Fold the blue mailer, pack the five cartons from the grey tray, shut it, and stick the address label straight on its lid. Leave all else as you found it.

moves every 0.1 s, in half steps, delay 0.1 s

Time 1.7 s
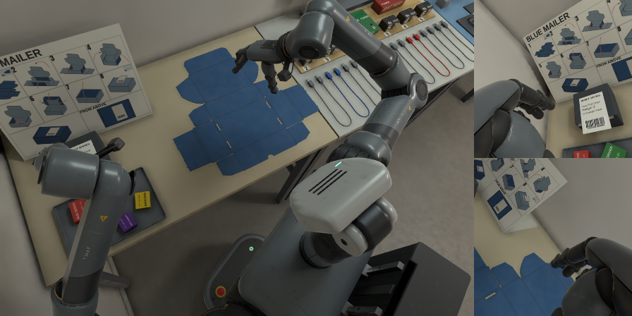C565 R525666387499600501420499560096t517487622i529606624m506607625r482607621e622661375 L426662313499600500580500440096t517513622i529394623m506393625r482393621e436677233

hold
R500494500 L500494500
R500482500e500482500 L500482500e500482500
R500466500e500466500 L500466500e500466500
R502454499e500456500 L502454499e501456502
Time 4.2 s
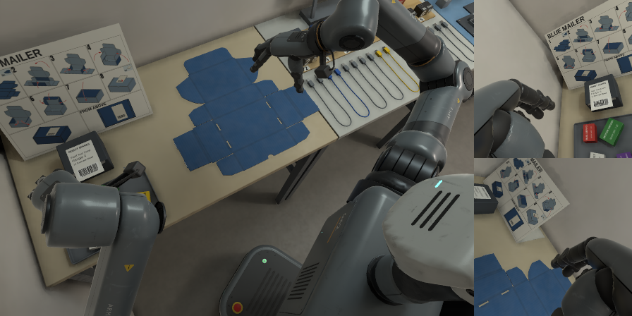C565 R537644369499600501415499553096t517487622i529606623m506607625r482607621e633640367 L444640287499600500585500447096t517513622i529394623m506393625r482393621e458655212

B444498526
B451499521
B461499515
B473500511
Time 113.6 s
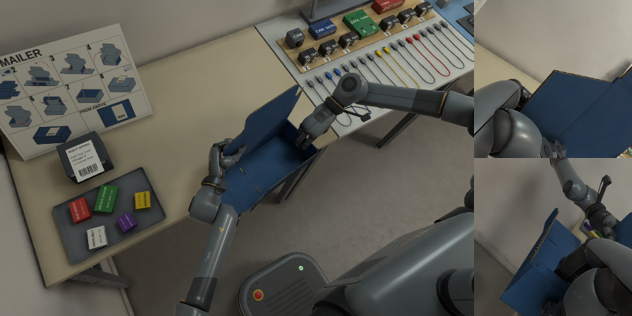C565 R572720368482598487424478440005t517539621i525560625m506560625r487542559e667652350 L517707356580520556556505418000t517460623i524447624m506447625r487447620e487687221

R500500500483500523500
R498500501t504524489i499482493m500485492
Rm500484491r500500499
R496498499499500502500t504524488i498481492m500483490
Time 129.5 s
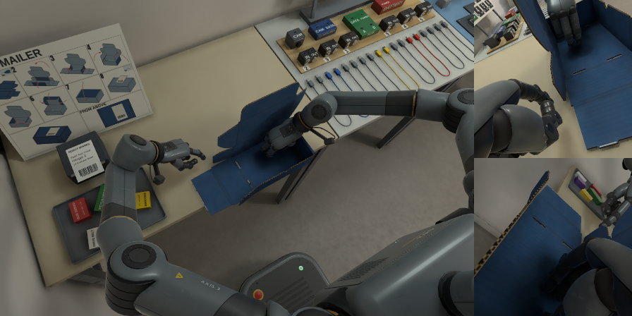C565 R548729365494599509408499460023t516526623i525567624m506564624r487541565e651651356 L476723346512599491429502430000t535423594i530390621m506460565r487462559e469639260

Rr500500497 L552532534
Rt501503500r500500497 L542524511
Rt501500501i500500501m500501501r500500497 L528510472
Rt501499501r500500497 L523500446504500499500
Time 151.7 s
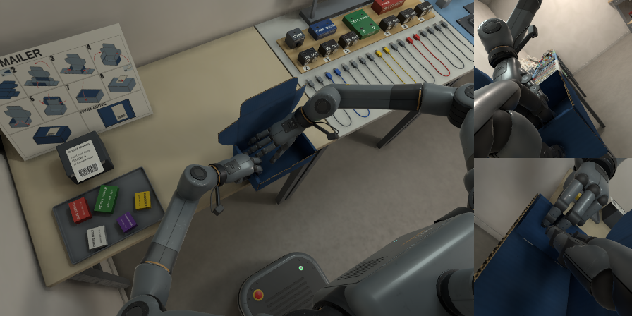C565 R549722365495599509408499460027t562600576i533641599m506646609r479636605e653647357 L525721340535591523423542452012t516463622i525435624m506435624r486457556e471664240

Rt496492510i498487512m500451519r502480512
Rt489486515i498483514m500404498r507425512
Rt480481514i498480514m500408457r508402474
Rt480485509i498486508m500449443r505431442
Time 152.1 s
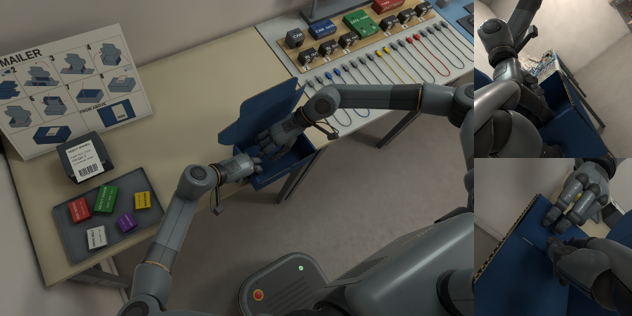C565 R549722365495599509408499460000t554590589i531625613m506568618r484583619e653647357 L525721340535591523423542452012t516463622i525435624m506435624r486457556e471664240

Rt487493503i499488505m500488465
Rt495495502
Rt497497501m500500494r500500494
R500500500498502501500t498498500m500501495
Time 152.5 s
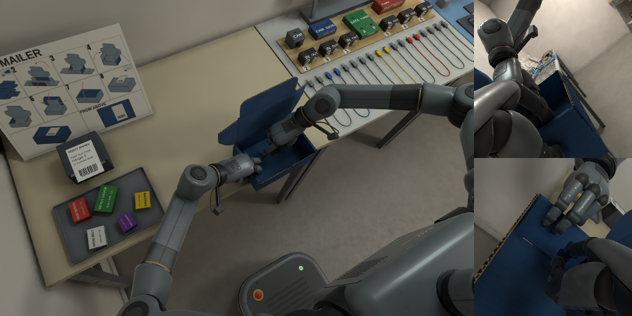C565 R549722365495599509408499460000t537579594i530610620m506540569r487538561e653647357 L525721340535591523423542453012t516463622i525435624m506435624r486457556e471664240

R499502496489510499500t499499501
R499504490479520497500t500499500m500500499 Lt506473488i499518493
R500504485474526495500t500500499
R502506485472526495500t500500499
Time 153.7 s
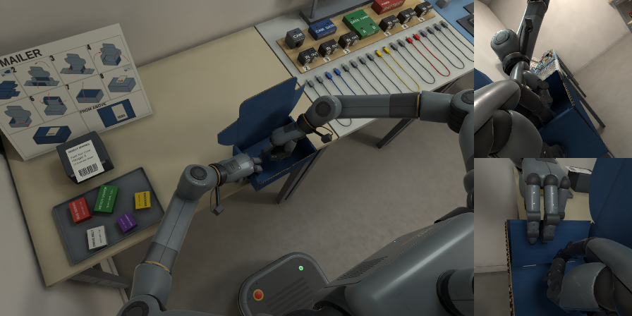C565 R550725354498591458400501507000t535577594i530610620m506540565r487537559e654651356 L525721340535591523423542453012t517464622i525436624m506435624r486457556e471664240

R506506482472524489500
R506506482472522489500
R506506482472522489500 Lm500516491
R505504486474520488500
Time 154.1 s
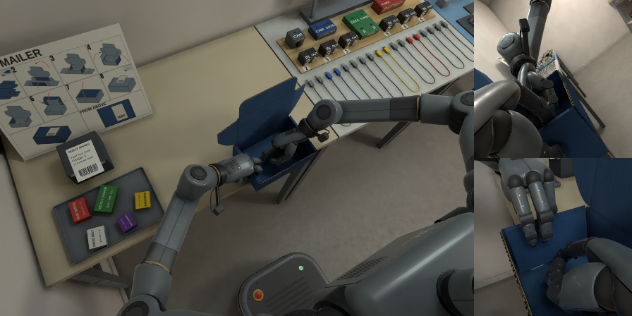C565 R551727349497580440404513523000t535577594i530610620m506540565r487537559e655652355 L525721340535591523423542453012t517464622i525436624m506435624r486457556e471664240

R502502493485512492500
R499500498495504497500
hold
hold
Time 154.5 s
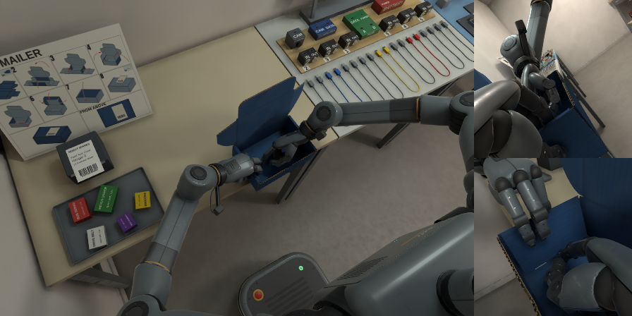C565 R551727347496574433406520529000t535577594i530610620m506540565r487537559e655652355 L525721340535591523423542453012t517464622i525436624m506436624r486457556e471664240

R491506496500498500500 Lt505476490i499515495m500515493
R483510490500494500500 Lt504483494i500511496m500511494
R480508489 L504504499t503488496i500509497m500509495
R483504490 L506502500t502490498i500507498m500507497
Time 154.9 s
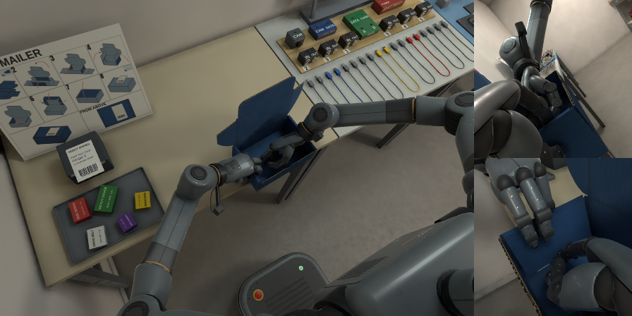C565 R549728346497574433406520526000t535577594i530610620m506540565r487537559e653653355 L525721340535591523423542452013t517464622i525435624m506435623r486457556e471664240

R485502490 Lt502491498m500506497
R484500488i500501500 Lt501491498
R483500484 Li500506498m500504498
R481500482i500504499 Lt501491497m500503499
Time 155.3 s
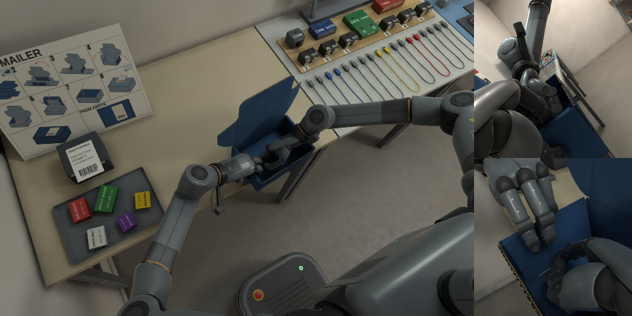C565 R546728345496574433406520528000t535577594i529606622m506540565r487537559e650654356 L526721340535591523423542452013t517466623i525437624m506437622r486457556e471664240

R480500480i501505499 Li500504499m500501500
R480500480i501507498 Lt501492498
R483498482i501507498 Lt499491497
R487496489i501506498 Lt500490497i500501500
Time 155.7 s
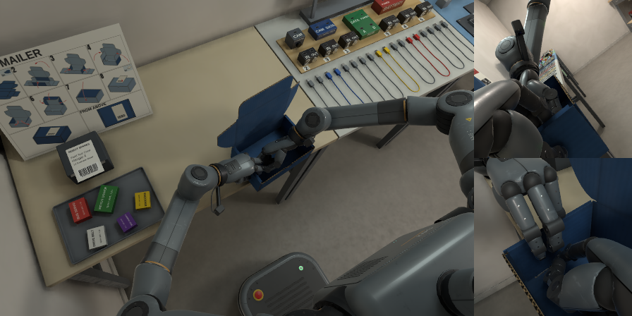C565 R543728343496574433406520528000t535577594i529606622m506540565r487537559e648654356 L526721340535591523423542452010t518465623i525439623m506438622r486457556e471664240

R491496488 Lt500491497
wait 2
Ri501508497 Lt500491498
Ri501509497 Lt501488496i500502499m500501500r500500501
Ri501509496 Lt502477491i499507498m500506498
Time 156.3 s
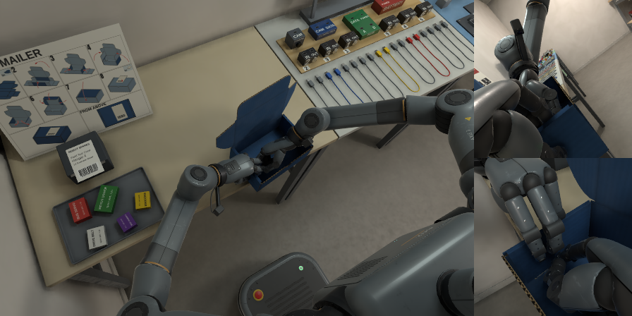C565 R542728342496574433406521528000t535577594i529605623m506540565r487537559e647654357 L525721340535591523423542452010t518465623i525440623m506438622r486457556e471664239

Lt504469486i499511496m500510496
Ri501510496 Lt503469486i499511496
R494498493499494502500i501513494 L509500504500502500500t503469485i499513495m500508496
R505496505499486502500i502514494 L510500506497502505500r500500499
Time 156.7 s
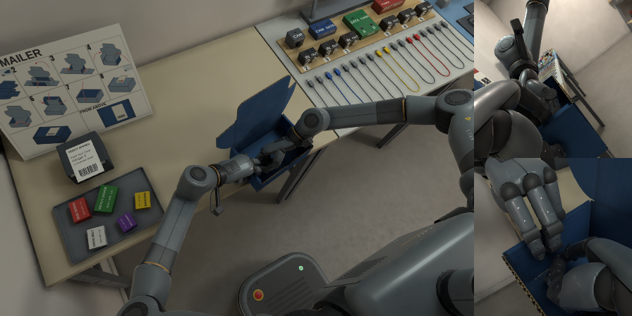C565 R542728343496574433406521528000t535577594i529606622m506540565r487537559e647654357 L525721340535591523423541452006t518463622i525440623m506441622r486457557e470664239

R516494521499478502500i502515494 L512500505494502508500
R526488535501484502500i501513495 L511504503490502515500t504471486m500509496
R534484541i501508496 L509506502487502522500
R542482541i500496501 L504508501484500527500
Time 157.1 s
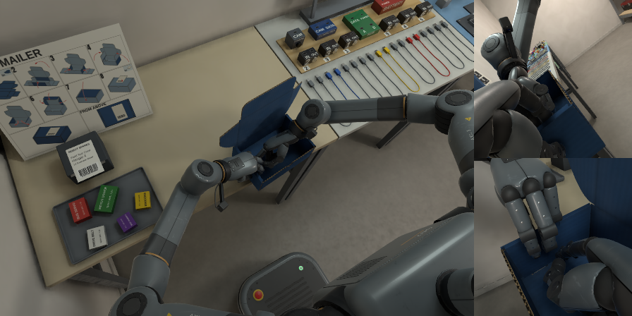C565 R547726348502574433404520519000t535577594i531620616m506540565r487537559e648654357 L526721341527595517419532451005t517461622i525440623m506441622r486457556e470660243

R543480536i499491504 L504512501483500529500
R535478532i499492504 L504518501481500530500
R525478524 L502524499479500530500
R514488515i500498501 L502528499479502530500
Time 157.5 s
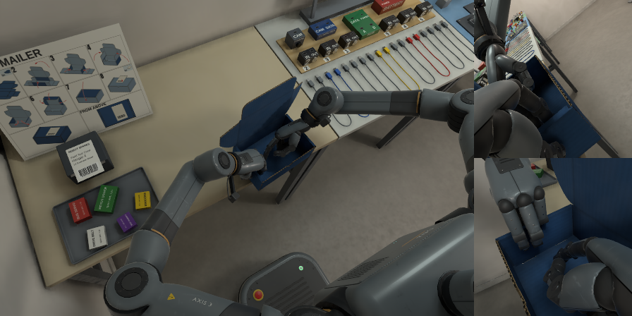C565 R555722355502575433404520519000t535577594i530612620m506540565r487537559e654651356 L527722341507600506415509448004t517461622i525440623m506441621r486457556e468649253

Ri500499500 L500532500481502530500
R499502504 L498532499487500520500
L495532497490500511500
hold
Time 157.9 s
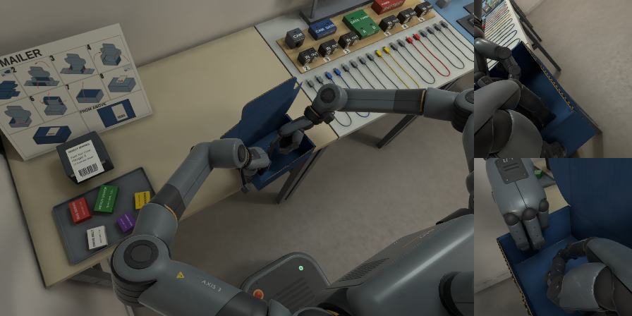C565 R557720356502575433404520519000t535577594i530610620m506540565r487537559e655650356 L527722341491600496415490448003t517461622i525441623m506442620r486457556e471640263

hold
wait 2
R495502505
R494504508
hold
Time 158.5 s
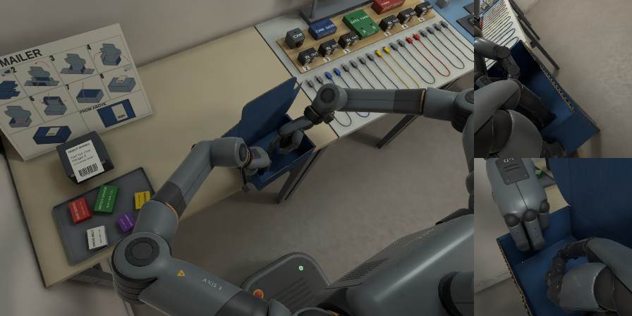C565 R556720356502575433404520519000t535577594i530610620m506540565r487537559e655650356 L527722341490599495415489448004t517461622i525441622m506442620r486457556e471640264

hold
R510468508 L500524500501492498500
R524434512 L505516503504484493500i499511496m500507498
R538424517 L507510502506488490500
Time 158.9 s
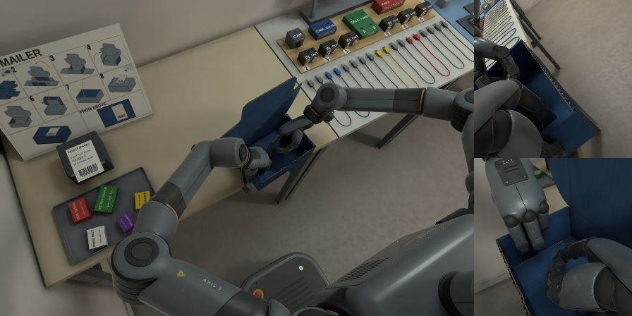C565 R557718356502575433404520519000t535577594i530610620m506540565r487537559e656648356 L528722341491600496416491446004t517462622i525442622m506443620r486457556e471640263

R546432519 L502506501506494490500t504473487i499510497
R555438520 L502504499504498493500
R555442520498496501500 L498502501503500495500
R541458522506488507500 L489502507501504498500t504475488
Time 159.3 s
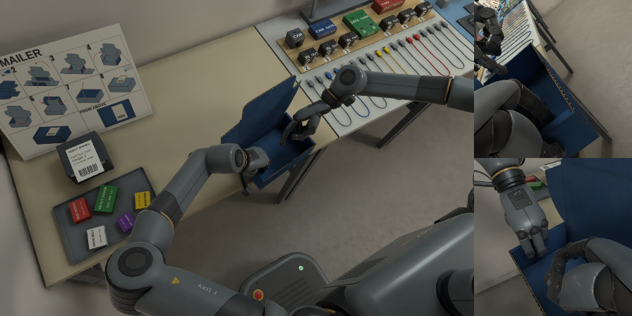C565 R567703360502575434404520519000t535577594i530610620m506540565r487537559e665639353 L528721342498600500419499441004t517461622i525441623m506441621r486457556e469642259

R525476522516480512500 L477504514499506498500t504476489m500507497
R517484524521476515500 L472504518499506498500t503477490i499510496
R517486524521474515500 L470504518500506500500t503478490
R517486524521476515500 L472504518500506500500
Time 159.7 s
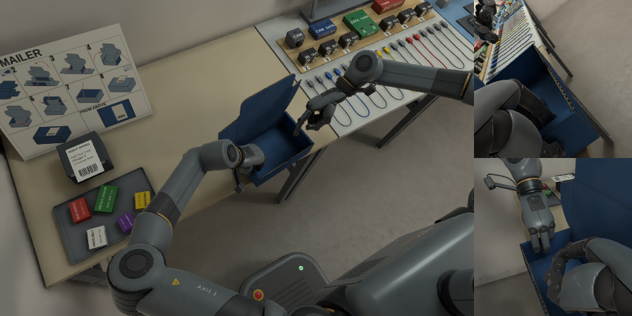C565 R574696365504581442401511508000t535577594i530610620m506540565r487537559e670635351 L525721345500600501417500444004t517461622i525440623m506440622r486457556e470644259

R518488522521476515500 L472504518500506500500
R518488522521476517500 L470504518501506502500
R516486523521476517500 L470504518501506502500
R517486524521476515500 L470504518498506501500
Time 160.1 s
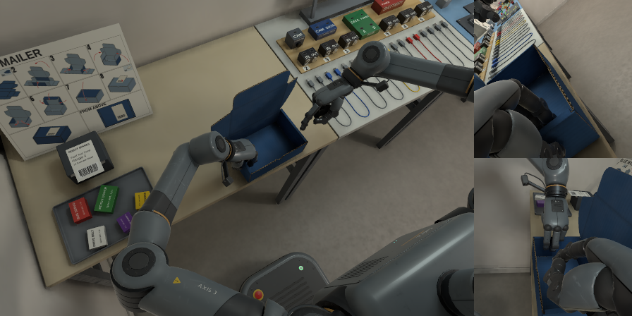C565 R578693370503590456400499490000t535577594i530610620m506540565r487537559e671635350 L519721348500600501415500448004t517461622i525440623m506440622r486457556e470646261

R516488523521476515500 L472504518498506501500
R516488523521476517500 L482504511500504500500
R514488521521478515500
R510492514513486509500
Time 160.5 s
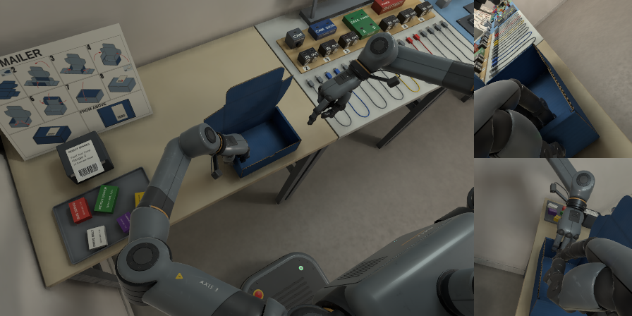C565 R581690376498596472405489472000t535577594i530610620m506540565r487537559e673634349 L513721352500600501413500452004t517461622i525440623m506440622r486457556e472648263

R503498505
hold
hold
hold
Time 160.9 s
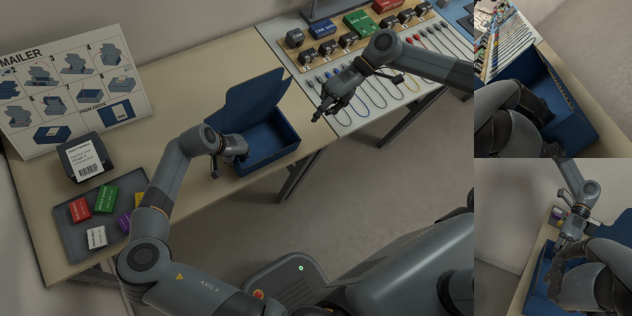C565 R582689378495597477407487465000t535577594i530610620m506540565r487537559e674634348 L513721352500600501413501452004t517461622i525440623m506440622r486457556e472648263

hold
R501500498
R501500496
hold
R500500500
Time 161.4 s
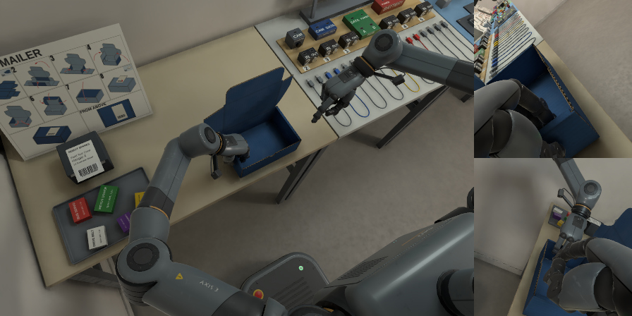C565 R583689377495597477407487465000t535577594i530610620m506540565r487537559e674634348 L513721352500600501413500452004t517461622i525440623m506440622r486457556e472648263

hold
Lt504481492i499509497
R504496507508492506500 Lt501492497i500504499m500503499
R511490518518482512500 Lt500501500i500499500m500499500
R516488523523478515500 Li500499500
R516488523523476517500 Lt500501500i500498500m500498500
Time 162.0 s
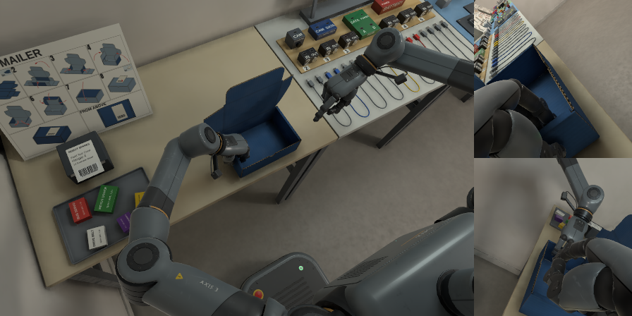C565 R584688379492598483410486459000t535577594i530610620m506540565r487537559e675633348 L513721352500600501413501452006t517462622i525439624m506440622r486457556e472648263

R516486523523476517500 Lt500502500i500498500m500498500
R516486523523478515500 Lt500505500i500496500m500496500r500500501
R516486523523478515500 Lt500515501i501488501m500487502r500501505
R516486523523478517500 Lt500517501i501487501m500486502
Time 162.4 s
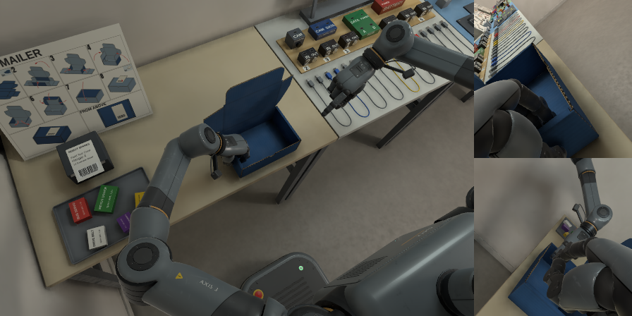C565 R587685385482598498421484441000t535577594i530610620m506540565r487537559e677633346 L513722352500600501413500451012t517465622i525436624m506437622r486457556e472648263

R516486523523478517500 Lt500513501i501492501m500491502r500502509
R518486522524478514500 Lm500498501r500501508
R518484522526480514500 Lr500501508
R518482522526480514500 Lr500500506
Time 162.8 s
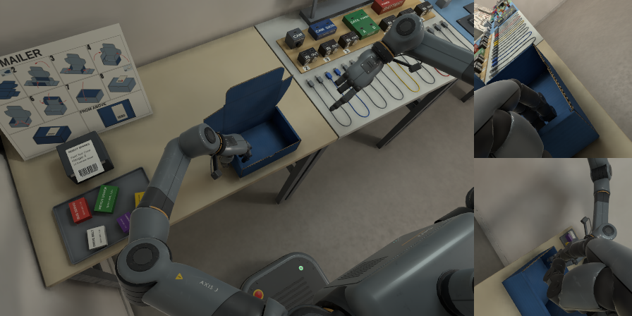C565 R590682390470595511434487426000t535577594i530610620m506540565r487537559e679632345 L513721352500600501413500451041t517481623i526424625m506424624r487460564e472648263

R520476521526480512500 Lt500501500r500500505
R522472519527480509500 L500506500r500499504
R516480512518486506500 Lm500499500
R506494507507496502500
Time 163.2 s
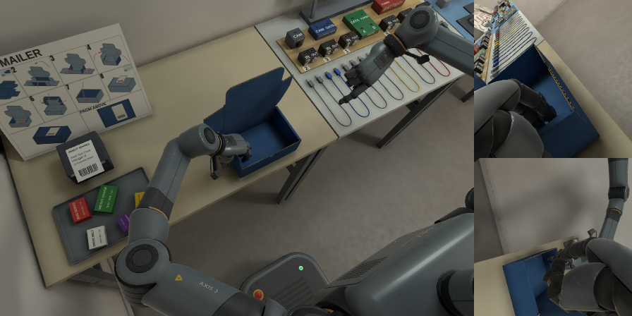C565 R594677395458588524447498415000t535577594i530610620m506540565r487537559e681630342 L513721352500600502413501451042t517482623i526425625m506425624r487461568e471647262

R499500504
Lr500499502
Lt500502500i500498500m500499500
L502494499t500507500i501493500m500493500r500499501
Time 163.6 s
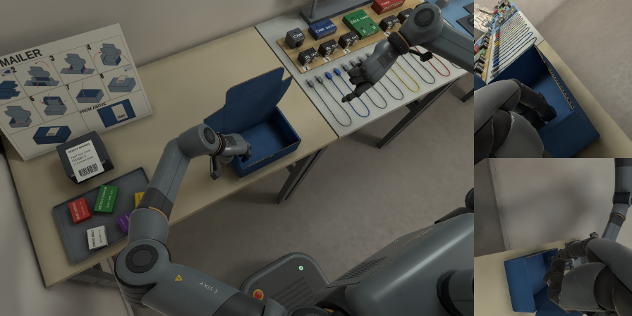C565 R595676396457586526448501414000t535577594i530610620m506540565r487537559e682629341 L513721352500600502413501451042t517483623i526424625m506424624r487460568e471647262

L502478499t500509500i501491500m500492500
R500500500 L501446502r500500499
L498420501m500497500r500500498
L489432480502512499500r500500498
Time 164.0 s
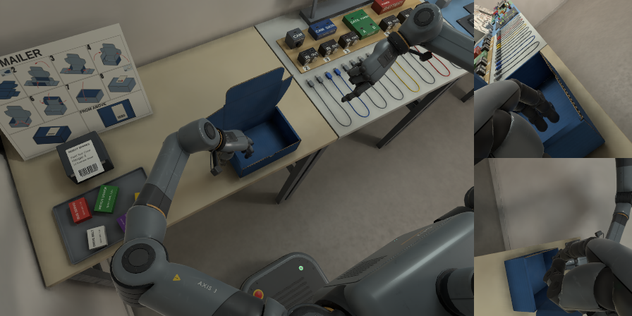C565 R595676396457586526448500414000t535577594i530610620m506540565r487537559e682629341 L513713352500600501413500451059t517491623i527416625m506416624r487459569e471644262

L476466457504528499500
L467490445503538497500
L465494445503540497500
L467494445503540497500
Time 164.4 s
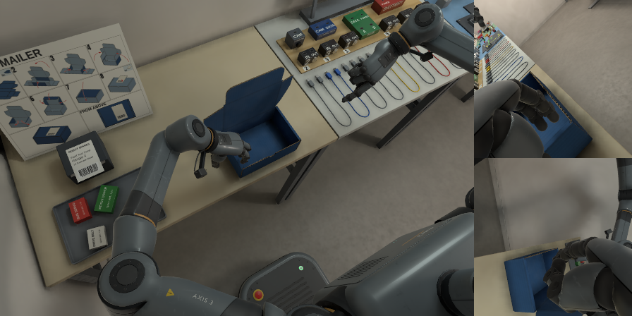C565 R595676396457586526448500414000t535577594i530610620m506540565r487537559e682629341 L508706343501600504404502471060t516492623i527415625m506415624r487459567e468640256

L467492447504538499500
L468492451504538499500
L467494453504540499500
L465496455504540499500
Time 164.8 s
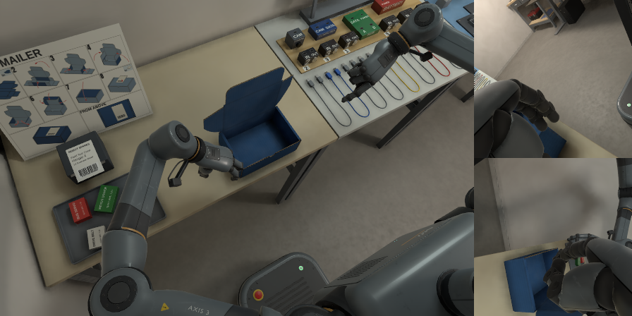C565 R595676396457586526448500414000t535577594i530610620m506540565r487537559e682629341 L501704332503600507400503499060t516492623i527415625m506415624r487459567e466640249

L466496457504538499500
L466496459504538501500
L467496461502538501500
L467496461502538501500
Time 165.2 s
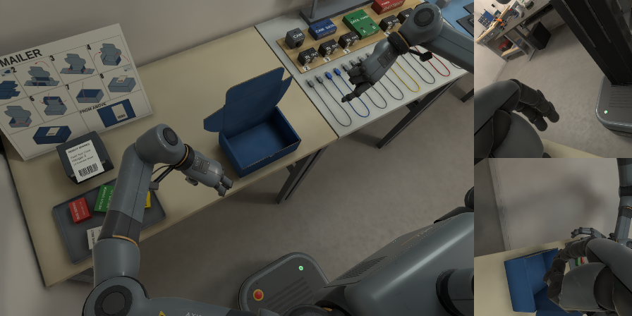C565 R595676396457586526448500414000t535577594i530610620m506540565r487537559e682629341 L494703323505599509404502528060t516492623i527415625m506415624r487459567e465638246

L465498464504538501500
L466498468504538501500
L465498470503538503500
L466498474503538503500
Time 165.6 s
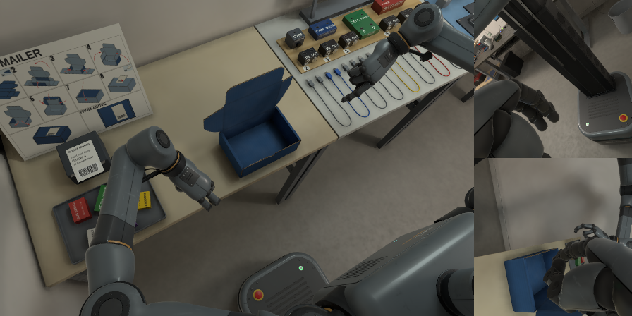C565 R595676396457586526448500414000t535577594i530610620m506540565r487537559e682629341 L487702315507599511416500554060t516492623i527415625m506415624r487459567e465637244

L467498476503538503500
L467498476505538503500
L465500478505538503500
L464500481503538503500
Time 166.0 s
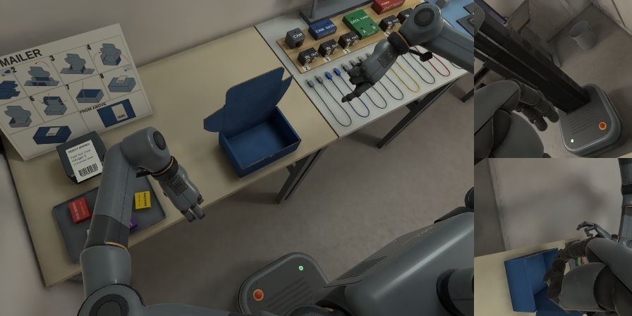C565 R595676396457586526448500414000t535577594i530610620m506540565r487537559e682629341 L479702310508599513435495576060t516492623i527415625m506415624r487459567e465635243

L464500483503538503500
L465500485503538503500
L463502487503538505500
L462504489503538505500
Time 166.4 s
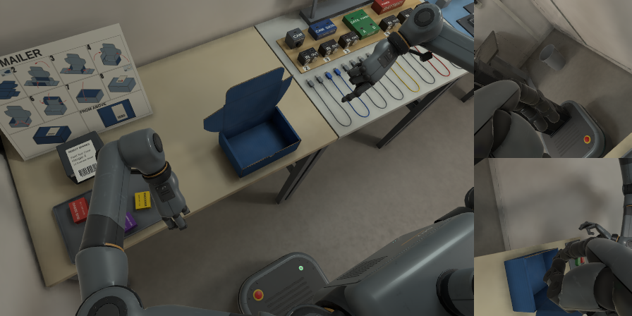C565 R595676396457586526448500414000t535577594i530610620m506540565r487537559e682629341 L471702306509599513460492591060t516492623i527415625m506415624r487459567e465633242

L460504490503538505500
L459502492503538505500
L459502494503538505500
L458504497502536506500
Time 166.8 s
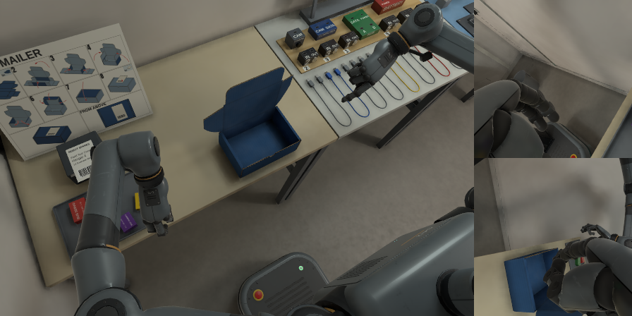C565 R595676396457586526448500414000t535577594i530610620m506540565r487537559e682629341 L462703304509599513489488599060t516492623i527415625m506415624r487459567e465631242

L456504499502536506500
L455504502502538506500
L453504502502538506500
L451506503502538506500
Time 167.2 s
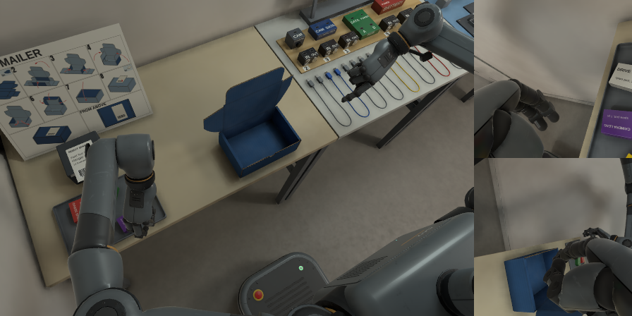C565 R595676396457586526448500414000t535577594i530610620m506540565r487537559e682629341 L453704304508599511517487598060t516492623i527415625m506415624r487459567e465630241

L450506505502538506500
L446506506502538506500
L442506509500536508500
L440506510500536508500
